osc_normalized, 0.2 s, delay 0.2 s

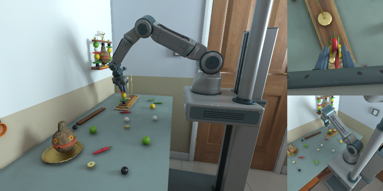R 615 -217 141, -11 -41 -91, -97 25 0, 25. Base. Camera 229 862 434, 20 -94 -28, -98 -21 1

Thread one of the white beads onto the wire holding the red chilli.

[0.012, 0.049, 0.043, 0.000, 0.000, 0.000, 0.14, 0.000, 0.000, 0.000]
